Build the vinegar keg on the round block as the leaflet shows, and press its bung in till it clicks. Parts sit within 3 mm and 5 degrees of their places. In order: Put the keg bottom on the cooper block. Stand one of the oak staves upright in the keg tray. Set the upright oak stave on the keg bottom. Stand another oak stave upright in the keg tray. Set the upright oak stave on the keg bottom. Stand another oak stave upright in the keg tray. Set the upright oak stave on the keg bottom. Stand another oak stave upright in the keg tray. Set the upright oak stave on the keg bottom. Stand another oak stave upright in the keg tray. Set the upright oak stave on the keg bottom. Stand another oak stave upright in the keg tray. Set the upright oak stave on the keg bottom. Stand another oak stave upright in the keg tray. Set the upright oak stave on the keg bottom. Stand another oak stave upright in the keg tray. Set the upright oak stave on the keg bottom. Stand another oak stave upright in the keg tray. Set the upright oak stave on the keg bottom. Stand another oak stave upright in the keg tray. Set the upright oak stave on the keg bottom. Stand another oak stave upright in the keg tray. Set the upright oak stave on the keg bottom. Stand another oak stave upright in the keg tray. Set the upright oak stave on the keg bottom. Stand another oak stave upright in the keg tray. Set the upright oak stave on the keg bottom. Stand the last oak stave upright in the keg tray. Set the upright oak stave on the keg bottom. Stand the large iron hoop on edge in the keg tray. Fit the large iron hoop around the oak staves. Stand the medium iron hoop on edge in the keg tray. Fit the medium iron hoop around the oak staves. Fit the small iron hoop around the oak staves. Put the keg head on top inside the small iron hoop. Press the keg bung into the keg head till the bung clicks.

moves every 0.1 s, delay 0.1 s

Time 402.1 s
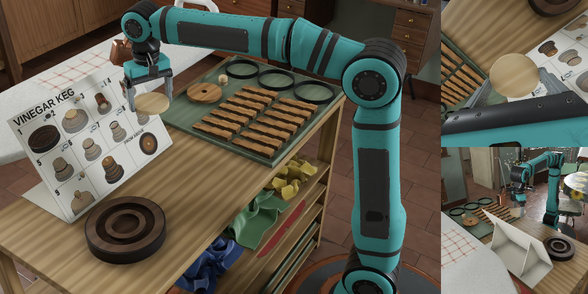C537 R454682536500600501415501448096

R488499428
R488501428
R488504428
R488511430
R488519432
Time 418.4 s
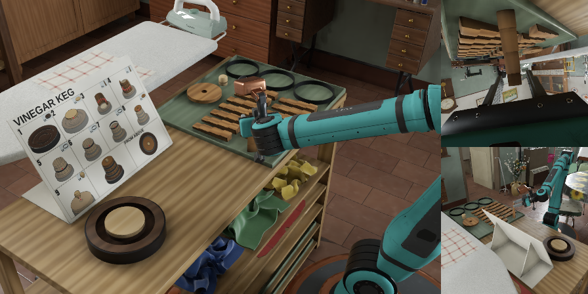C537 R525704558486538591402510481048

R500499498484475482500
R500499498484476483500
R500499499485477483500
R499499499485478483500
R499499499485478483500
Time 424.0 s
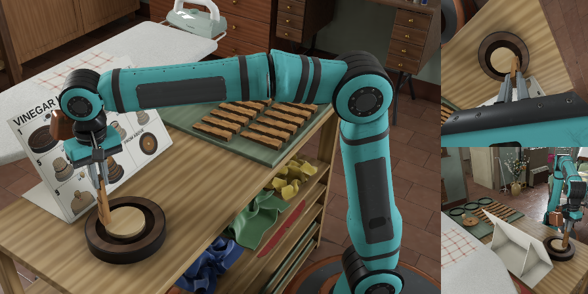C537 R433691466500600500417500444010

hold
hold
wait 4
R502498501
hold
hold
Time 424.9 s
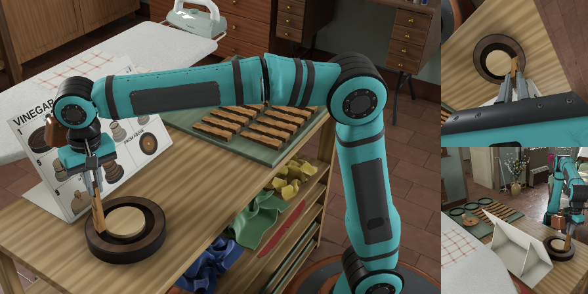C537 R430693464500600500417500444010

R502500501
R502502501
R502504502
R502505502
R502506502
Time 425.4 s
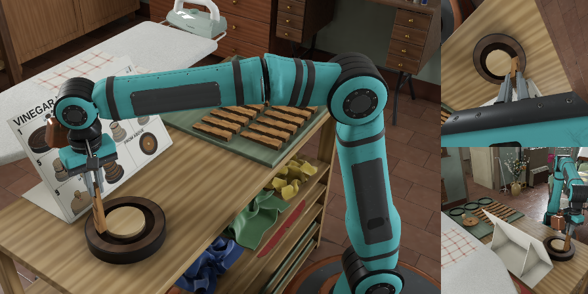C537 R431694464500600500417500444010

R502506501
R502506501
R502506501
R502506501
R502506501
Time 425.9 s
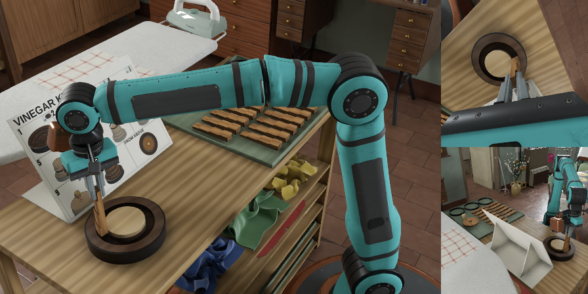C537 R431697465500600500417500444010

R502506500
R502506500
R501506500
R501506500
R501505500
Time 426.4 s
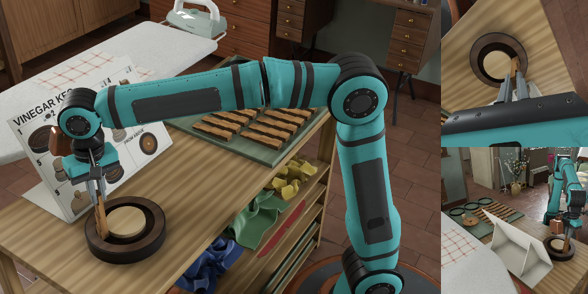C537 R431700465500600500417500444010

R501503500
hold
hold
R501499500
hold
hold
hold
R501498500
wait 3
R502498500500500500515
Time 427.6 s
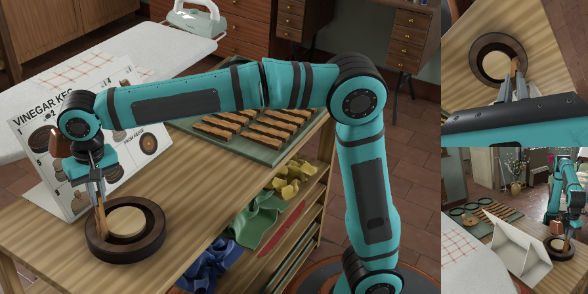C537 R431701465500600500417500444010

R502499500500500500511
hold
hold
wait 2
R501487501
R502475501
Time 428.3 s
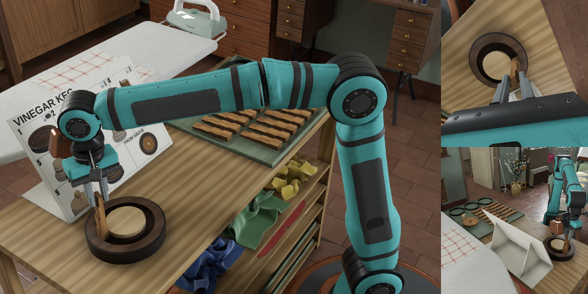C537 R431701464501600500417500444021

R503459503
R504450507500499501514
R508442517500498501500
R512437528500497500500
R517435538500497500500
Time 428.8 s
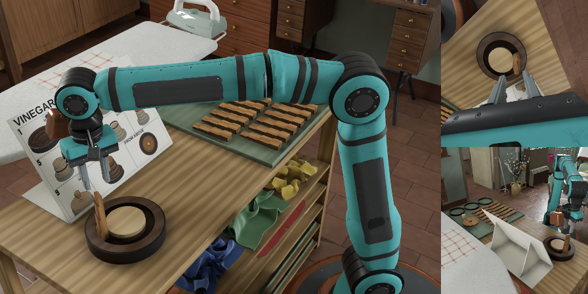C537 R432686467500600500418500443035

R520437546500497500500
R523446554500496500500
R526456561500495500500
R528468567500494500500
R530478571501494500500
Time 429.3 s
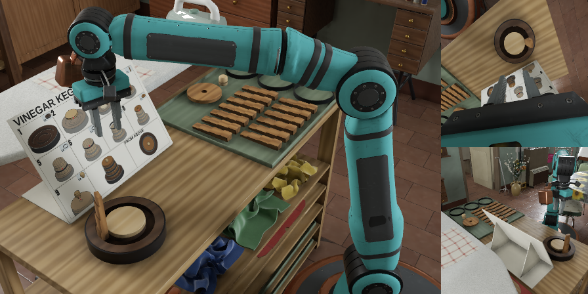C537 R439663485500600499421499439035

R531488574501494500500
R531494575501494500500
R531498576501493500500
R531499576501493500500
R531500576501493500500
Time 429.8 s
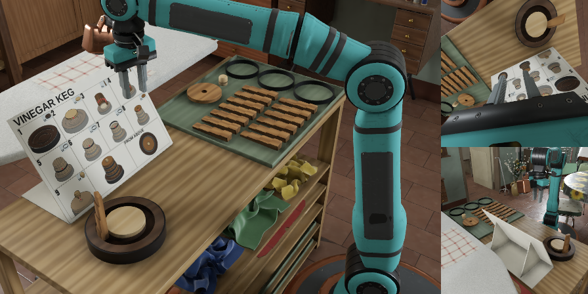C537 R451658515500600499426499433035

R532500576501494500500
R532500576501494500500
R532501576501494500500
R531508575501494500500
R529517573501494499500
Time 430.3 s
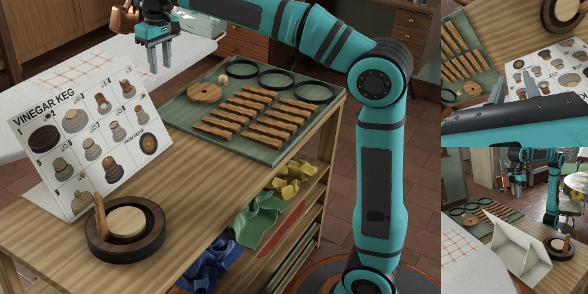C537 R464658545499600499433499426035

R527532566501494499500
R524546559501495499500
R519559547501496500500
R515568537501497500500
R512574528
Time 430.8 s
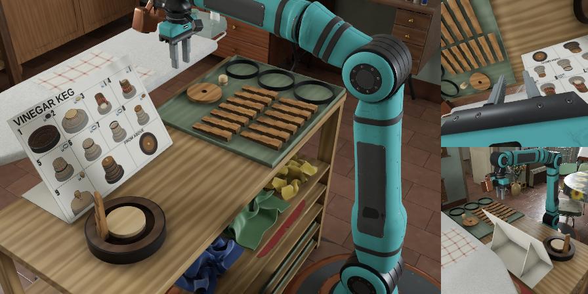C537 R474671571500600499439500421035

R511576524501498500500
R510577522500498500500
R509576521500498500500
R509571520500498500500
R508562517
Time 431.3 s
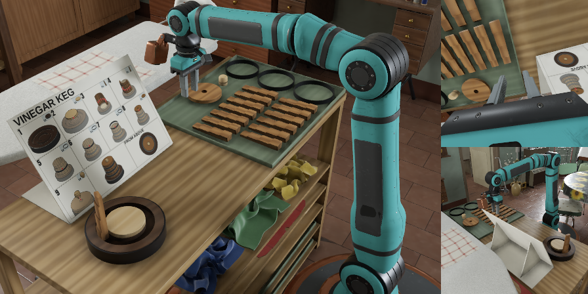C537 R479702582500600499441500419035

R507547513
R505533509501499501500
R503520505
R502511502
R501505501
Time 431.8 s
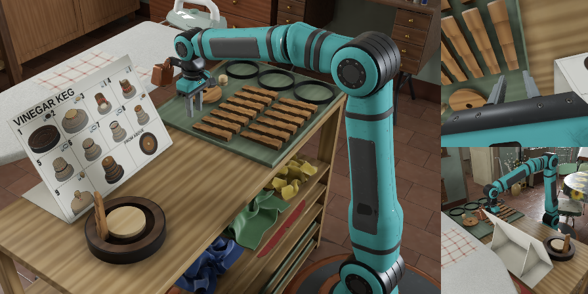C537 R481721587500600500442500418035

hold
hold
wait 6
R500498498
hold
hold
